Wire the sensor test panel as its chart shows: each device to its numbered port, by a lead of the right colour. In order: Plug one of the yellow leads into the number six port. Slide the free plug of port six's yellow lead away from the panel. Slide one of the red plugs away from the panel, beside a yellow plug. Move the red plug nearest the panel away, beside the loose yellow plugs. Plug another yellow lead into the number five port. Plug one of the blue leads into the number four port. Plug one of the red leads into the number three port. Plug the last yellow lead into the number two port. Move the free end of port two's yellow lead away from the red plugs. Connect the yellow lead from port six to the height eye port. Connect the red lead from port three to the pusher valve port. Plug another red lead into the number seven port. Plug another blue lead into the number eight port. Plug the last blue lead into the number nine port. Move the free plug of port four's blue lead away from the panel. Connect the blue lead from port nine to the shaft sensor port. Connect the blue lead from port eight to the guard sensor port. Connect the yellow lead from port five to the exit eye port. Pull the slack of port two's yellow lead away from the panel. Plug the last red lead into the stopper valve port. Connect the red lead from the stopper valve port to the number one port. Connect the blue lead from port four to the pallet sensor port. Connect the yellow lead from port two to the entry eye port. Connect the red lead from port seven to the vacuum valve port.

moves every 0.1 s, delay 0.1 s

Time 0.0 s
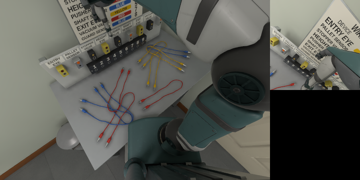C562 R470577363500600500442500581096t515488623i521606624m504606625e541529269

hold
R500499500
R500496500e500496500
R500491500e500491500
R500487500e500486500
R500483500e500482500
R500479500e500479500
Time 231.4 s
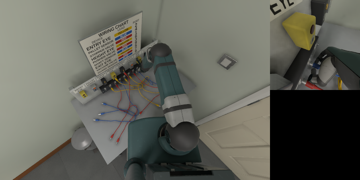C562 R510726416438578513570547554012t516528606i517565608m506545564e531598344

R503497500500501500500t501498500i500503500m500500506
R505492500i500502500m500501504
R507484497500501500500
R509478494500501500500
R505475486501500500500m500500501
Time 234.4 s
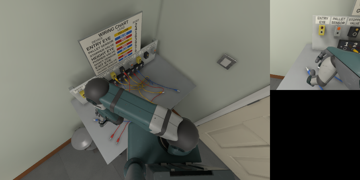C562 R430724303443578474454496589017t517524607i517569608m506544574e469598296

R496518495
hold
R500502500
hold
hold
R498503505
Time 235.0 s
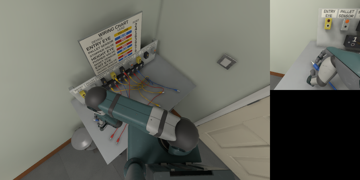C562 R428732300443578472451495587017t517524607i517569608m506544574e467606294

R495507510500501500500
R495510510500501500500
R496511508500501500500
R499512504
R500510502
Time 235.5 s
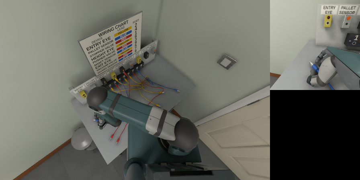C562 R426736303443578473452495588017t517524607i517569608m506544574e467610295

R500506501
hold
R500503501t498500501
Rt497499501
hold
Rt497500501i500499500
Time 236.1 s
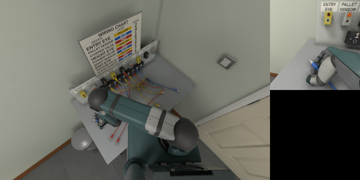C562 R425738304443578473452495588016t519525605i517569608m506544574e467612295

Rt498504501i500495500
R500501501
Rt499504501i501495500
R500500501i501495500
Rt499502500i501495500
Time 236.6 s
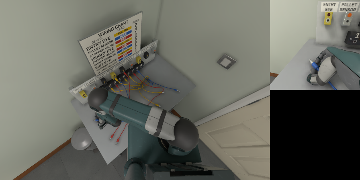C562 R425738304443578473452495588011t519528606i518564608m506544574e467612295

Rt499503500i500495500
Rt499503500i500495500
Rt499499500i500499500
Rt500503499i501497498m500500499
Rt500507497i502493495m500500497
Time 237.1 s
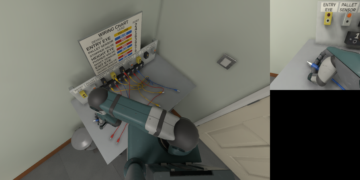C562 R426737304443578474452495588006t518530606i518559608m506544574e467612296

R500497500t500509496i502492495
R500492500t500506497i501494496m500500497
R500488500t500505498i500493497m500500497
R500485500m500500497
R500488500m500500497
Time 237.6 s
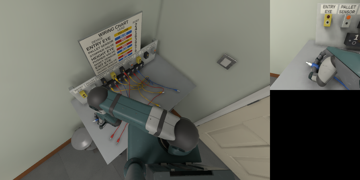C562 R426735304443578474452495588002t518534605i519558607m507544570e468609295

Rt500501500i501495498m500500497
Rm500500497
Rm500500497
Rm500500497
R503497501500501500500
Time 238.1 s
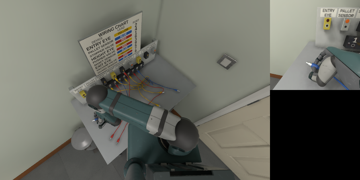C562 R426732304443578474452495588003t518534606i518559608m507544565e468606295

R510487504499503500500
R518477507497505499500
R525468510496507498500t501502498i501494497m500501499
R530464513495508498500t501503498i501493496
R535463517495510498500t501504498
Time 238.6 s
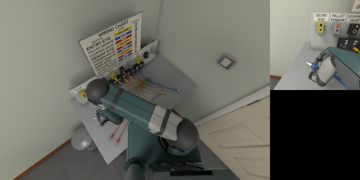C562 R433723307442578475458499591003t518533606i518558608m507544563e471597298

R539464522495513498500t501505497i502492495
R542467527494515498500t501507497i502491495
R545469531494516498500i502490494
R547472534495517498500t501507497
R548474537495519498500
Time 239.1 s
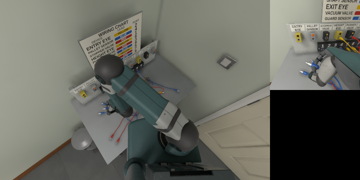C562 R454704319440577481482509598003t518534606i519558608m507545562e485575307

R549478538495520499500
R550482539496520499500
R551486540496520499500
R552490542496521500500
R553493543497521500500
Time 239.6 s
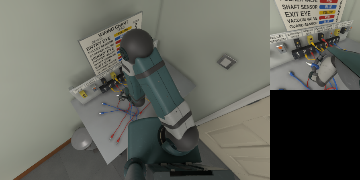C562 R479693339437577497517518597003t518534606i518558608m507545562e507561316

R553495543497520500500
R553497544497520500500
R553499545497519500500
R552501546498518500500
R551503547498516500500
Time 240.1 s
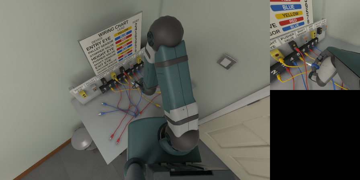C562 R505691362438577515550524583003t518534606i518558608m507545562e527557323

R550505547498515500500
R548507547498514500500
R545511547499512500500
R541516546499511500500
R536520545499509501500
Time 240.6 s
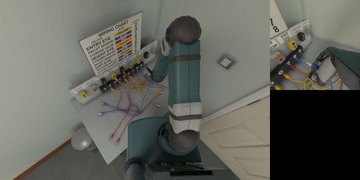C562 R526693384442577527568528568003t518534606i518558608m507545562e541562329

R531523544499507500500
R527525542499506500500
R521525538499505501500
R510526530
R499526522500500500500
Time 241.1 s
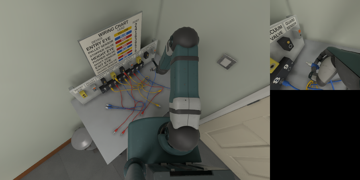C562 R541705407445577532576530557003t518534606i518558608m507545562e549577339

R486526515500497500500
R478525509500496500500
R475522506500495500500
R476518505500496500500
R478515505500496500500t500503498i501493496
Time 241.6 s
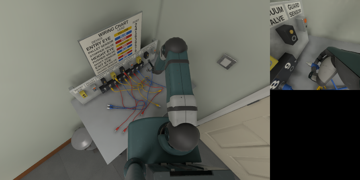C562 R536718416444577530574531559003t518534606i518558608m507545562e545592344

R481512505500497500500t500501499i501495497
R485508504500497500500
R489505503
R494503502
R498501500
